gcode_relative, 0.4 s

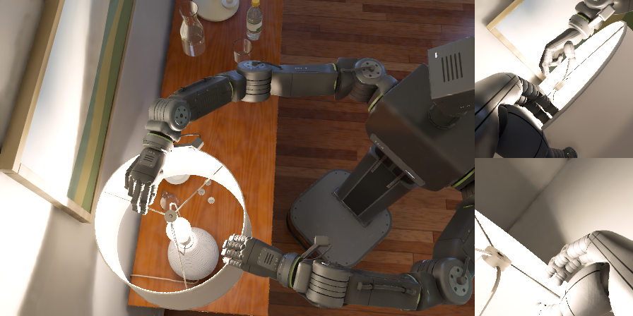R 737 -277 665, 60 39 -70, 62 33 72, 27, tips 13 19 104, 20 59 106, 5 59 105, -8 34 56, -18 33 50. L 644 -75 658, 25 -44 -86, -37 78 -51, 33, tips 13 -17 104, 17 -62 105, 3 -62 105, -11 -64 103, -23 -65 92. Camera 743 23 1554, -24 -27 -93, -76 65 1

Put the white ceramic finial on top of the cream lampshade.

T1 G91 G1 X-36.3 Y-18.1 Z43.7 A-0.6 B1.0 C-0.6 S27.2
T2 G91 G1 X-6.8 Y10.7 Z19.3 A0.0 B0.0 C0.0 S33.5
